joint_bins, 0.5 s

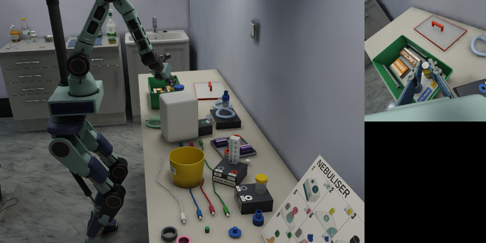R joints -4 24 2 135 107 36 28, 472 203 129, 39 61 -69, 84 -54 1, 22. Torso joints 346. Base. Camera 399 -1680 793, 6 90 -43, 100 -8 -2

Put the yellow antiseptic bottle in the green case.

126 144 126 127 147 133 105 26 128 128 128 128
